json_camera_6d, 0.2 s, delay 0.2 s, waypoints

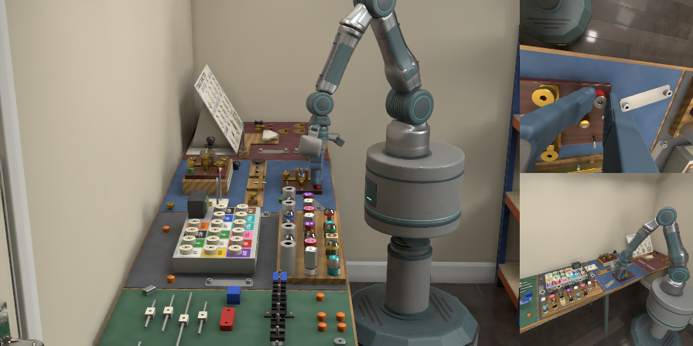R 179 27 2491, -4 99 12, -20 11 -97, 18. Base. Camera 1626, -1 -95 -32
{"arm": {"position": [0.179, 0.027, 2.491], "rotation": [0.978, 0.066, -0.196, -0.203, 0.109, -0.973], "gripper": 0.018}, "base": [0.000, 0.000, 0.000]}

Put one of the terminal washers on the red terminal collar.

{"arm": {"position": [0.179, 0.032, 2.493], "rotation": [0.978, 0.061, -0.202, -0.207, 0.099, -0.973], "gripper": 0.013}, "base": [0.000, 0.000, 0.000]}
